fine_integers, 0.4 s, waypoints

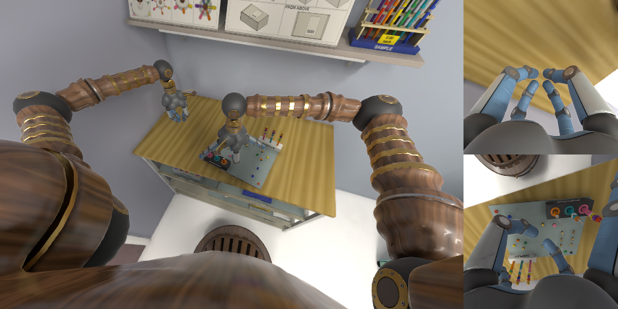R 497 88 1005, 1 1 -100, 93 38 1, 20, tips 0 -20 163, 146 0 157, 0 20 163, -146 0 157. L 715 444 961, 0 0 -100, -32 -95 0, 19, tips 0 20 179, 20 0 179, 0 -19 179, -19 0 179. Base. Camera 106 17 1618, 53 10 -84, 19 -98 0
49740,8778,100528,17535,26012,226,1968,0,-1974,16319,14612,-26,15741,-3,1954,16306,-14614,13,15747,71468,44367,96139,30975,-5020,-10,1927,0,1968,17919,1978,-4,17903,43,-1920,17877,-1921,1,17851,0,0,0

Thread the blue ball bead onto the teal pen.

47118,-2253,88906,17537,26034,23,1870,0,-1917,16312,14634,-28,15776,-2,1936,16310,-14617,14,15774,71469,44392,96126,30982,-5020,-11,1907,0,1968,17922,1966,-4,17905,43,-1932,17886,-1955,1,17867,-3,6,-1
